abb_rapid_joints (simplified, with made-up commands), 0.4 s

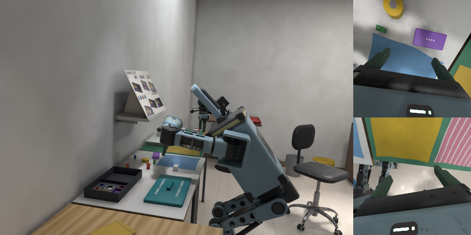R joints 146 83 -72 130 -63 115 -149, 343 -376 924, 0 1 -100, 38 -92 -1, 110. L joints 135 8 -88 94 81 -96 98, 535 -21 818, 27 8 -96, 22 -97 -2, 110. Torso joints 224. Base. Camera 43 1698 1352, 23 -96 -16, -97 -25 6
T_ROB_R: MoveAbsJ [145.9,83.2,-72.4,129.9,-63.3,114.6,-149.4], v10, fine, tool0;
T_ROB_R: g_MoveTo 110.0;
T_ROB_L: MoveAbsJ [134.7,7.6,-88.1,93.6,80.7,-95.9,97.8], v10, fine, tool0;
T_ROB_L: g_MoveTo 110.0;
Set_torso [224.0];
Set_base [0.0,0.0,0.0];

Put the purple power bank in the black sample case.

T_ROB_R: MoveAbsJ [145.6,83.3,-72.6,130.1,-63.6,114.3,-149.5], v10, fine, tool0;
T_ROB_L: MoveAbsJ [133.7,0.3,-90.1,83.6,78.2,-93.4,97.0], v150, fine, tool0;
Set_torso [226.2];
